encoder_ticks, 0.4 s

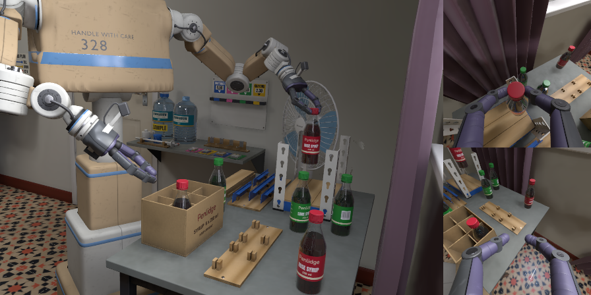R joints 44 9 -12 54 -70 -27 105, 543 -79 242, 33 71 -62, 91 -42 -1, 26, tips 0 -22 146, 0 21 146. L joints -5 51 36 113 -75 -30 170, 430 521 344, 77 2 -64, 1 -100 -1, 22, tips 0 18 145, 0 -21 146. Torso joints 662. Base. Camera 1225 -375 471, -80 56 -22, 56 83 5
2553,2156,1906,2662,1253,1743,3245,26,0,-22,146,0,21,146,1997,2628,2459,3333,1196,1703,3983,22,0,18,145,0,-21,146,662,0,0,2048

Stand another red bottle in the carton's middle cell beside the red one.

2552,2156,1907,2665,1251,1743,3247,26,0,-22,146,0,21,146,2213,2753,2189,3277,1223,1870,3984,8,0,-2,136,0,9,132,662,0,0,2048
